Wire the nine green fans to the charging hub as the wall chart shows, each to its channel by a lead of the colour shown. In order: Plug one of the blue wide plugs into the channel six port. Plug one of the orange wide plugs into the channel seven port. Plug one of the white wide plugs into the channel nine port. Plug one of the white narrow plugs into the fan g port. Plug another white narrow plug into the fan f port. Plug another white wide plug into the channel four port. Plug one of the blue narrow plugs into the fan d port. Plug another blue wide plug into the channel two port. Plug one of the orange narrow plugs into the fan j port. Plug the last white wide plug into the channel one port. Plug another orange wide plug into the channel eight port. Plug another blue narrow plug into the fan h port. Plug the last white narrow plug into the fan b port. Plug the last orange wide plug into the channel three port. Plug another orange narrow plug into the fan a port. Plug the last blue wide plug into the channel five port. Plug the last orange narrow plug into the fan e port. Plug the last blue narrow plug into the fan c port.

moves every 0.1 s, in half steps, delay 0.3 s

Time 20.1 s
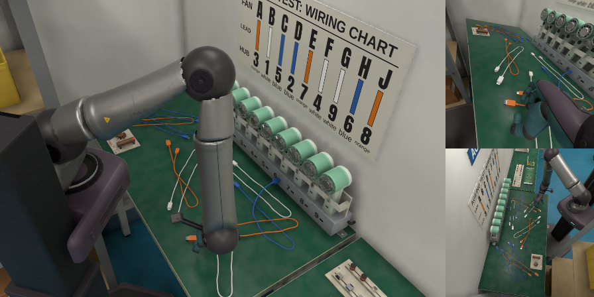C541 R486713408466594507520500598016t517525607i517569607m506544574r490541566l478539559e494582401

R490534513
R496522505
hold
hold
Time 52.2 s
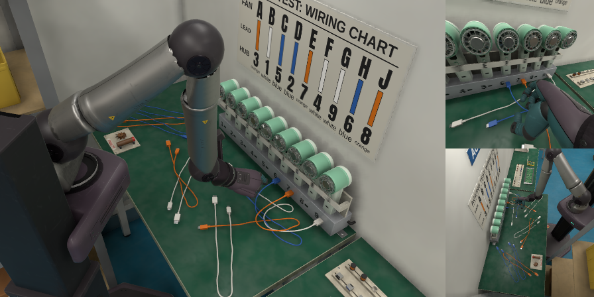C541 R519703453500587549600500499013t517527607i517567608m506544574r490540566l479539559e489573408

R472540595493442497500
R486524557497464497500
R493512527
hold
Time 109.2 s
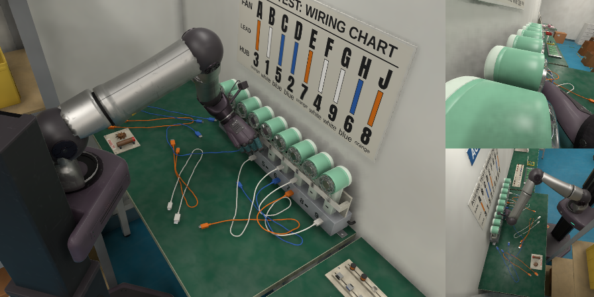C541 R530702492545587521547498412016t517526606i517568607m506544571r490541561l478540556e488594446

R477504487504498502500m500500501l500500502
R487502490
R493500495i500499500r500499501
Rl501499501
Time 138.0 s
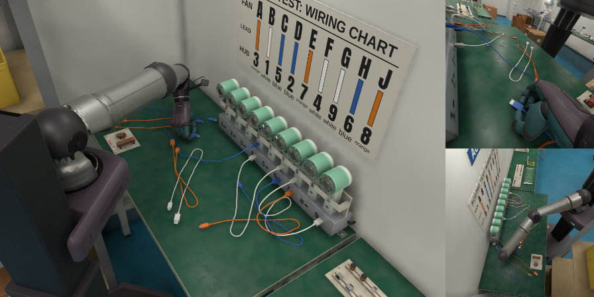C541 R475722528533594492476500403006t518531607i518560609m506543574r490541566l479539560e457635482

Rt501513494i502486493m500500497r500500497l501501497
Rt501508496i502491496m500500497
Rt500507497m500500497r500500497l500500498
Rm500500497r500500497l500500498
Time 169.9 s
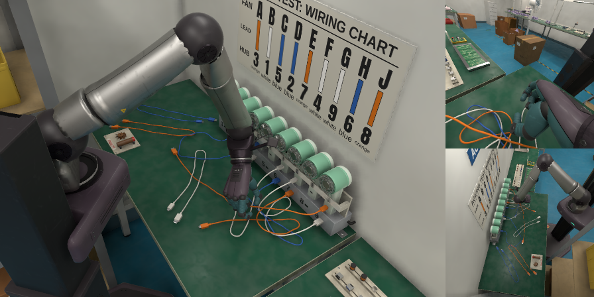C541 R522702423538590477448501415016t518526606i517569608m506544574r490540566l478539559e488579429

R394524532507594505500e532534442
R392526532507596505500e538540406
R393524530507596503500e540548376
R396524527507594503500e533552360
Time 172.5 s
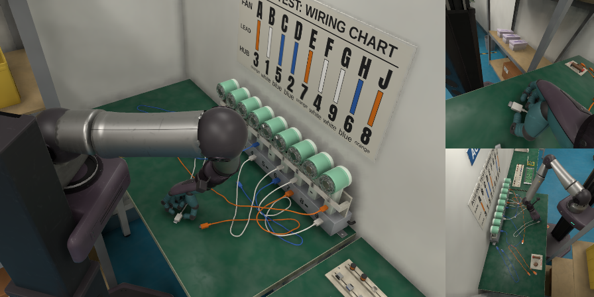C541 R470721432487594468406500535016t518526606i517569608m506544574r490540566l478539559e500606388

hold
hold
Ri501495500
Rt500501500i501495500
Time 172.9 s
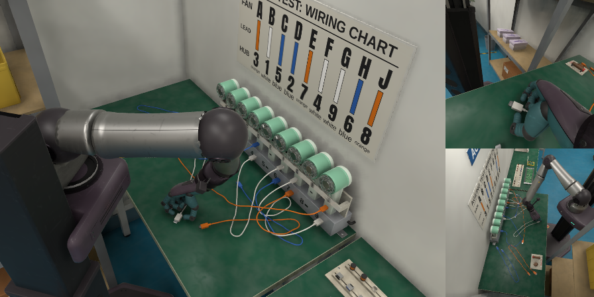C541 R470722432487594468406500535015t518526606i517568608m506544574r490540566l478539559e500606388

Rt500497500i501495500
Ri500495500
Ri500495500
Ri500495500
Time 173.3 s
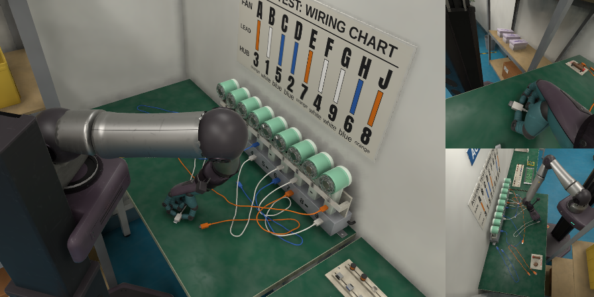C541 R470722432488594468406500535007t518531606i518562608m506544574r490540566l478539559e500606388

Rt500499500
Rt500507498i501495497m500500499r500500499l500500499
Rt501514495i502490493m500500497r500500497l501500497
Rt502519491i504486489
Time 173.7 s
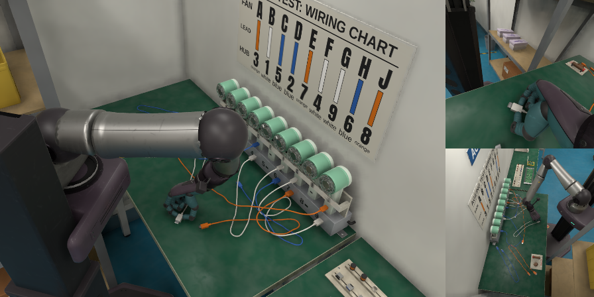C541 R470722432488594468406500535008t518527606i518556608m506544574r490540566l478539559e500606388

Ri504484488m500500497r500500497
R498498499t501518490i504481487m500500497r500500497l501500498
R498486499m500500497l501500498
R498470499500498500500i504481488m500500497r500500497l500500498
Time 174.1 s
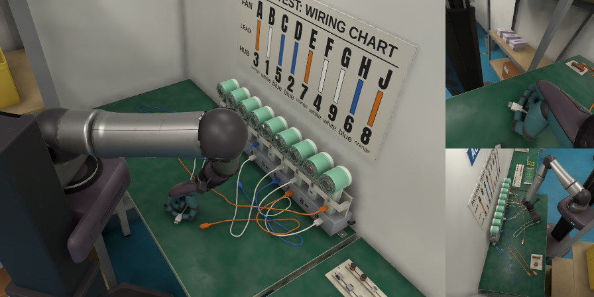C541 R470722432488594468406500535005t518531607i518557609m506544572r490540563l479539557e500606388

R500446506500494500500i504480487m500500497r500501497l500500498
R498432514498488499500
R499438539496468500500i504480486m500500497r500501498l500501498
R501458561493448501500
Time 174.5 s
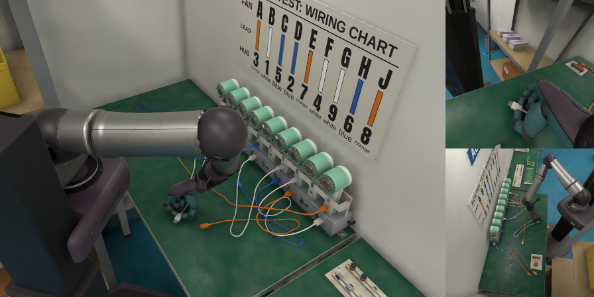C541 R470720432488594468406500535004t519532607i519558609m506544569r490540560l479539555e500604388

R503476579493434501500m500500497r500501498
R502484585491428501500
R501488587492426499500m500501498r500501499l500501499
R501490587490424498500
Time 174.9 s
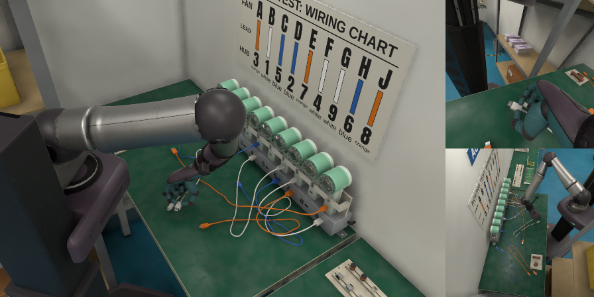C541 R471710437492593465402500521004t519532608i518557609m506544565r490541558l478540552e499598395

R501492587491424496500e478520640
R501492587491426496500r499501499l500501499
R502494585491426494500
R502496585493426495500
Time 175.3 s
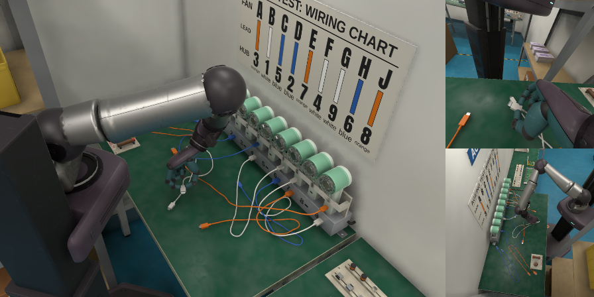C541 R472708451508592461402500480005t519532608i519557609m506545563r490542557l478541551e500600419

R503498583494424493500
R505498584494424493500
R505500584495424491500
R505500584495426491500
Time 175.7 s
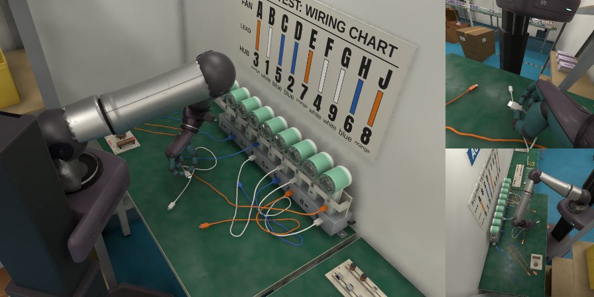C541 R474707465526589463419500442005t519532608i519557609m506545563r490542556l478542551e495604440

R503500583497426490500
R505498584497426490500
R505498584497424490500
R507498585499424491500
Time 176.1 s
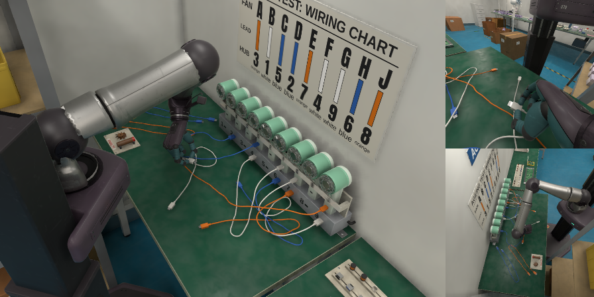C541 R476707480543587475450500413005t519532608i519557609m506545563r490542556l478542551e485605457

R505500582500424489500e452496543
R507500583502426490500
R509502584502426490500
R514506583503428493500
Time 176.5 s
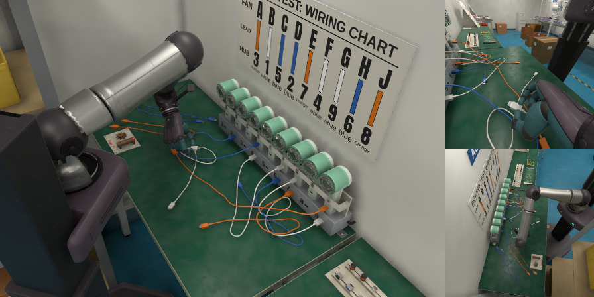C541 R477707495553584494490500400005t519532608i519557609m506545563r490542556l478542551e476605468

R526516580503438493500
R537528573504450495500
R546536562503466497500
R549540550503480499500
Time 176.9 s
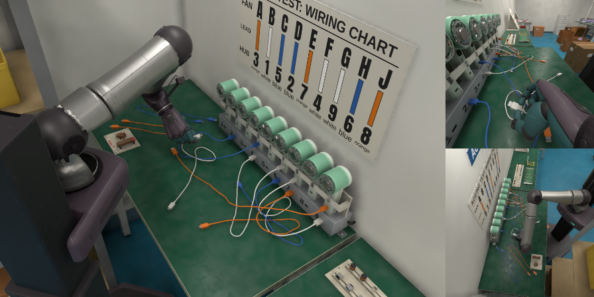C541 R479708509555582518532500405005t519532608i519557609m506545563r490542556l478542551e469604473

R548538537
R541534527
R528522516t499517489r500501500
hold
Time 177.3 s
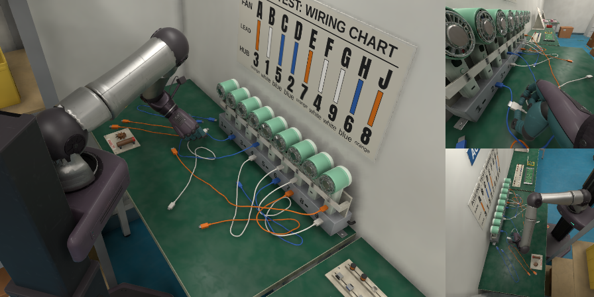C541 R486713521551580531553500415005t519532608i519557609m506545563r490542556l478542551e467607476

R506502502
hold
hold
hold
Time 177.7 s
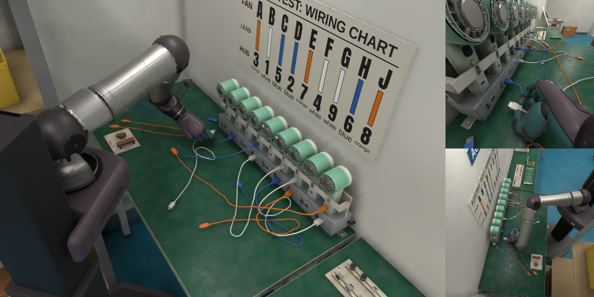C541 R491717525551580532554500416005t518532608i519558610m506545563r490543556l478542551e467612476

hold
hold
hold
R501500498
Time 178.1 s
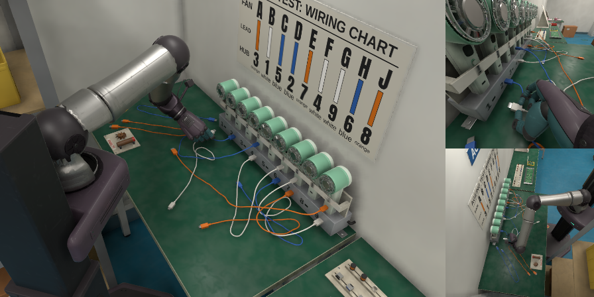C541 R491717525551580532554500416005t517532607i519558610m506545563r490543556l478542551e467612476

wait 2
R513498505499504497500
R525496512499510497500
R535496521497514497500
R538496522498514499500t503519489i504479486
R533496520
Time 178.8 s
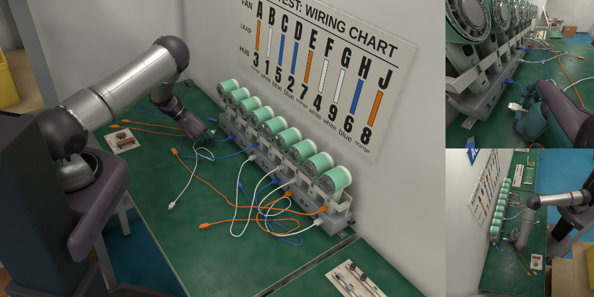C541 R492717525551580532553500415005t517532607i519558610m506545563r490543556l478542551e467613476

R524498514
R516498509
R511498505
R507496503
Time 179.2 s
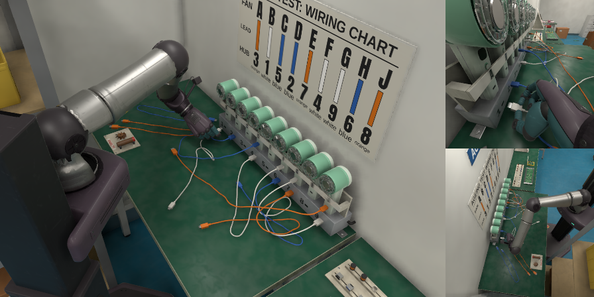C541 R498717529554580527547498412005t517532608i519558610m506545563r490543556l478542551e467616477

R506494502
R506492502502498501500
R507488503504498502500
R508488501504496502500
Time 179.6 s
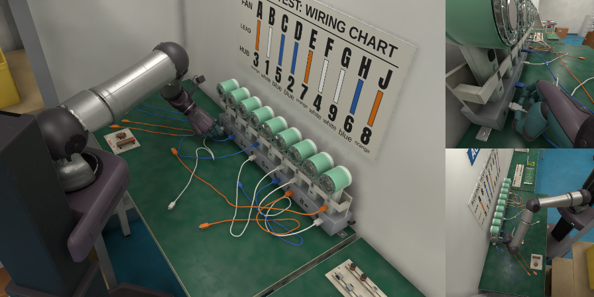C541 R500717530554580527547498412005t518532608i519557610m506545563r490543556l478542551e466617477

R507486503
hold
R506494502
hold
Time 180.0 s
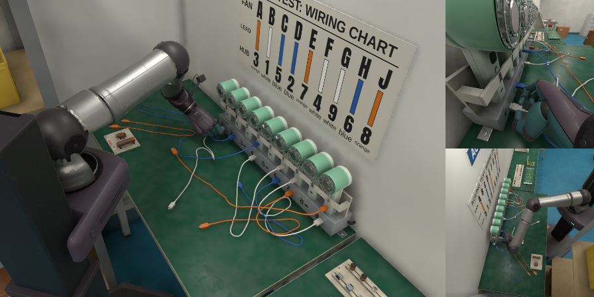C541 R500716530553580528548499412004t517532608i518558610m506545563r490543556l478542551e467616477

hold
hold
R506498502
R509498504
R511498505
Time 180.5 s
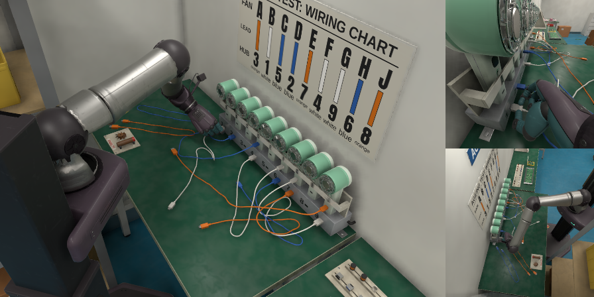C541 R500715531553580529548500412004t517532607i518557610m506545563r490543556l478542551e467615476

R513496505
R514496508
R514496508
R516498509
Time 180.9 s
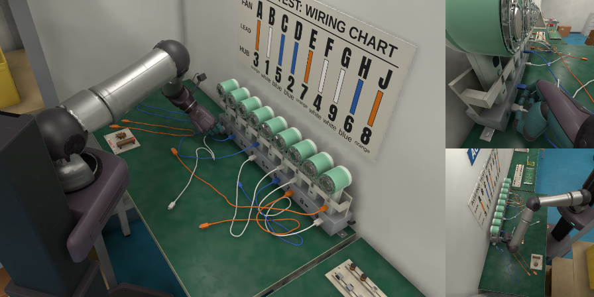C541 R501715531553580529548500412004t516532607i518558610m506545563r490543556l478542551e467615477

R516498509
hold
hold
hold
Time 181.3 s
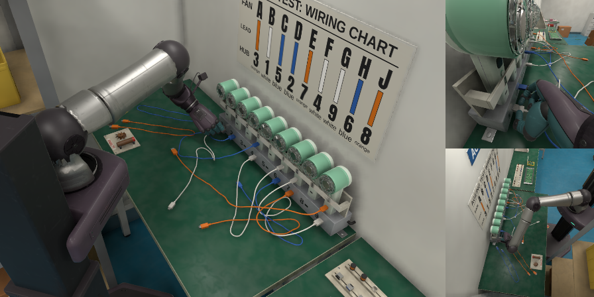C541 R502715531553580529548500412004t516532607i518558610m506545563r490543556l478542551e467616477

hold
hold
hold
hold
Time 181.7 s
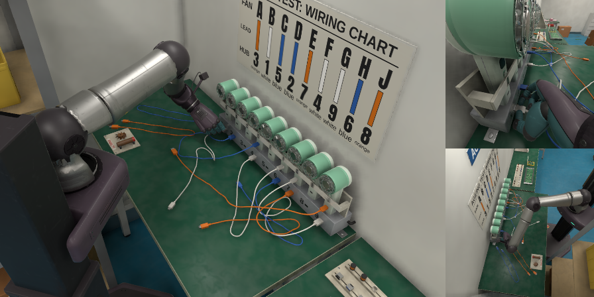C541 R503715532553580529548500412004t516532607i518558611m506545563r490543556l478542551e467616477

R506498500502500501500
R508498501
R509498504
R511498505
R513498505
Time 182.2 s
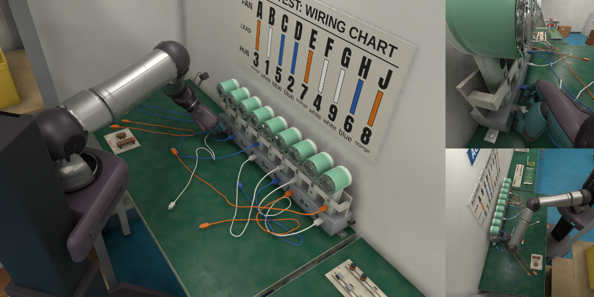C541 R503715532553580529548500412004t516532607i518558611m506545563r490543556l478542551e468616477

hold
hold
Rt505518490i504478484
hold
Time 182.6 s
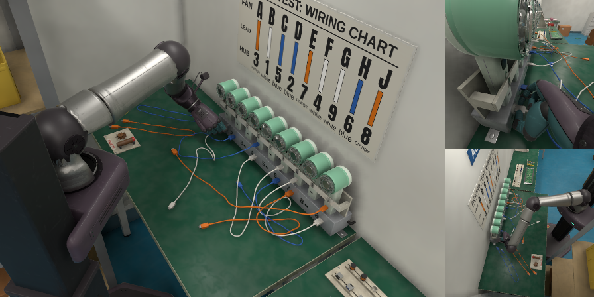C541 R503715532552580529548500412004t516532607i518558611m506545563r490543556l478542551e468616476

hold
R506498500
R501498498t504514493i503483489
Rt501505498i500494497
Rt500499500i500501500
Rt500497500i500503500
R502500496t500494500i500505499
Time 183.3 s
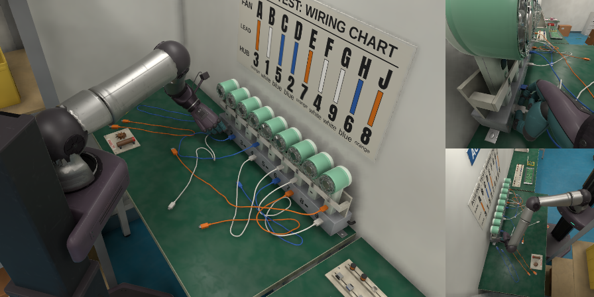C541 R503715532552580529548501412004t516532607i518558611m506545563r490543556l478542551e468616476

Rt499489499i499514498m500499505r500498504l501498503
Rt500493499i499510498m500499506r500499504l500499503
Rt501499499i499505498m500500506r500498507l501498506
R497496497m500500506r500500504l500499503
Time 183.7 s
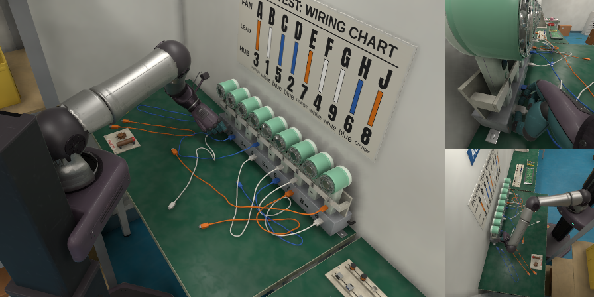C541 R503715532552580529548501412011t516528607i518562610m506545563r490543556l478542551e468616476

R490486492m500500506r500500504l501498503
R478474485i500499500r500500502l501499503
R456462469r500500502
R436456457500496500500r500500502
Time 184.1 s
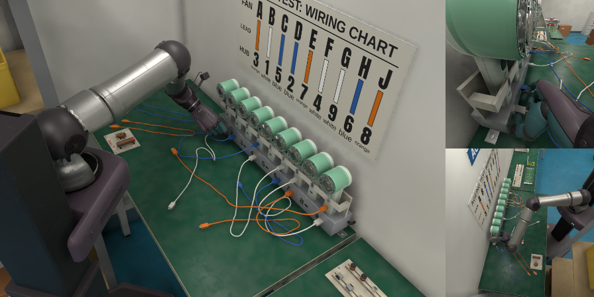C541 R503715532552580529548501412017t517525606i517569608m506544571r490541562l478540556e468616476

R420454442497478503500r500499501l500500501e510426476
R415456433496458505500r500499501
R418464430492436510500
R426474431489424511500
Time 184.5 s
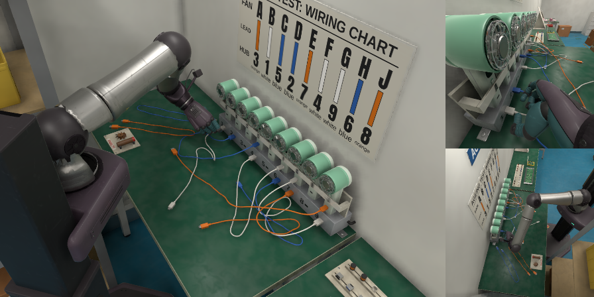C541 R496709527552580530549501413016t517525606i517569608m506544574r490541565l479539559e468609475

R436488435487416510500
R441500439485412509500
R445510443484410508500e517454459
R448518447483410506500e520468463
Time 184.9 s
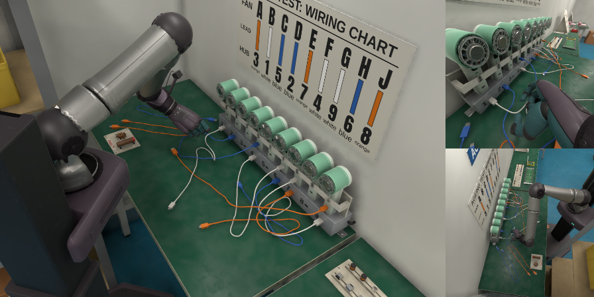C541 R482704517536583542576500435016t517525606i517569608m506544574r490540566l479539559e470594469

R448524447481410503500e520478467
R448528447482412501500e520488472
R446528446483412500500
R448528448486416498500
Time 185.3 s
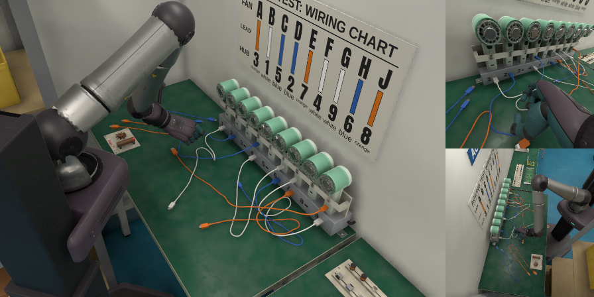C541 R472706509509589545598500480016t517525606i517569608m506544574r490540566l479539559e472586462

R455526456488430497500
R464520466490448498500
R478512480494468498500
hold
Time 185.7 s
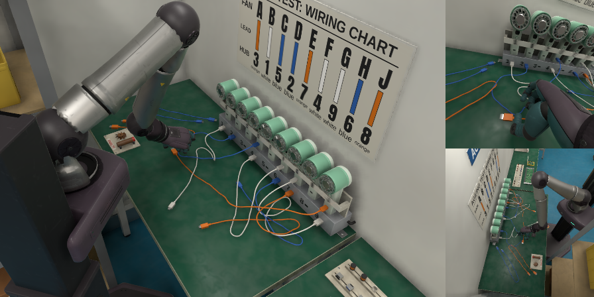C541 R463711500489593536596500529016t517525606i517569608m506544574r490540566l479539559e475584458

hold
hold
hold
R497506512500498500500
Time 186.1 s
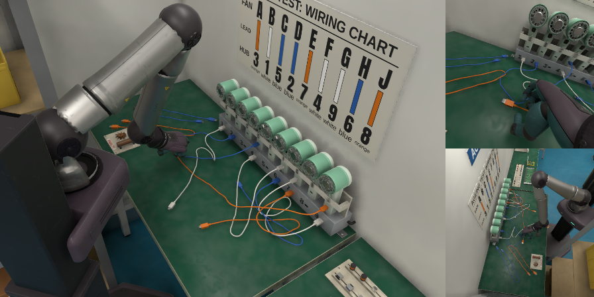C541 R459713497484594530589500546016t517525606i517569608m506544574r490540566l479539559e477585457

R493512527
R488520545500496500500
R484526554500494500500
R487530549
R491530537
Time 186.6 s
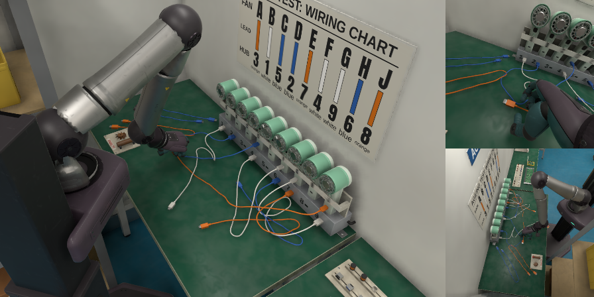C541 R459714499484594530588500547016t517525606i517569608m506544574r490540566l479539559e476586458

R494528519
R499524508
hold
R501508498
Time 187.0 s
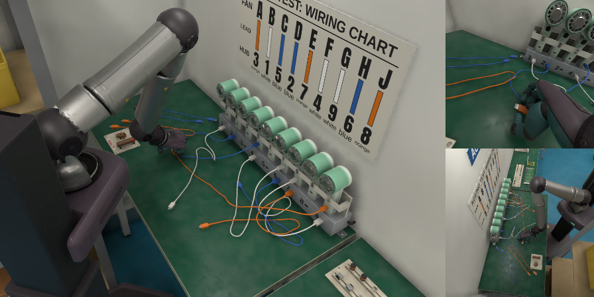C541 R457718507483594530587500549016t517525606i517569608m506544574r490540566l479539559e474590463

R505502498
R511500494
R514500486
R517500479e522502479
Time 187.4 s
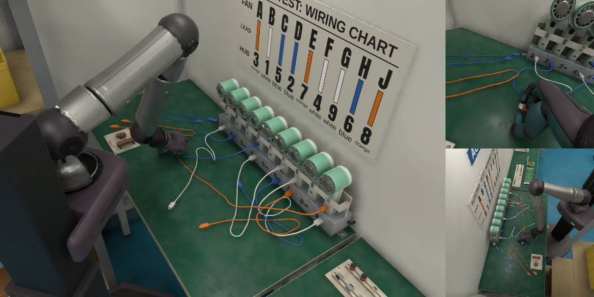C541 R457722508483594530587500549016t517525606i517569608m506544574r490540566l479539559e474593465

R516500472e522502479
R516498472
R511498479
hold
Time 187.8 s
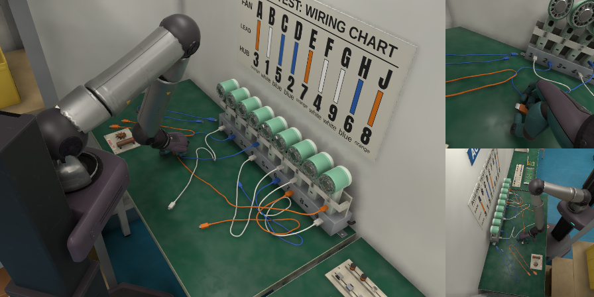C541 R459722506483594530587500549016t517525606i517568608m506544574r490540566l479539559e476593463

hold
hold
hold
R498500499500498500500t501505500i501495500
